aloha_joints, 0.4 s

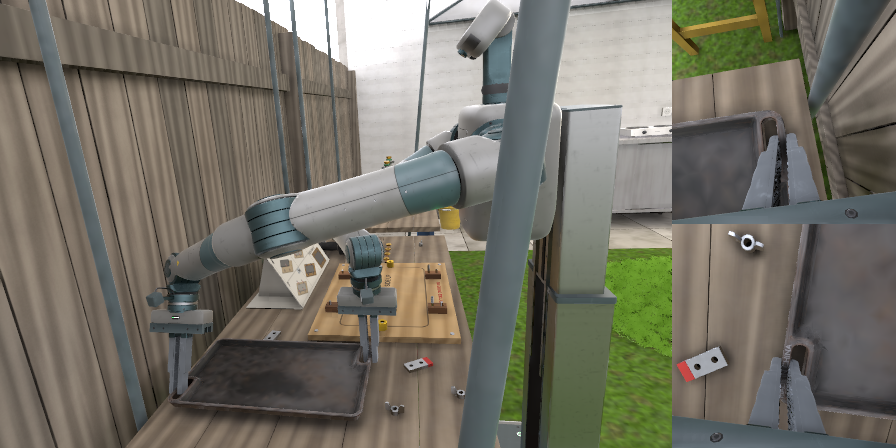R joints 65 -10 -97 100 -116 92 22, 361 191 816, 0 -1 -100, 100 -2 0, 8. L joints 81 21 -110 51 77 -79 -54, 771 337 818, 1 40 -92, 100 -2 0, 8. Torso joints 750. Base. Camera 253 1014 1372, 19 -94 -27, -98 -18 -8
[1.420, 0.359, -1.927, 0.899, 1.352, -1.382, -0.944, 0.07, 1.126, -0.170, -1.699, 1.746, -2.018, 1.611, 0.387, 0.07, 0.750, 0.000, 0.000, 0.000]

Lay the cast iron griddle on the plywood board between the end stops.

[1.517, 0.430, -1.917, 1.056, 1.398, -1.511, -0.766, 0.00, 1.222, -0.067, -1.628, 1.943, -1.916, 1.666, 0.306, 0.00, 0.752, 0.000, 0.000, 0.000]
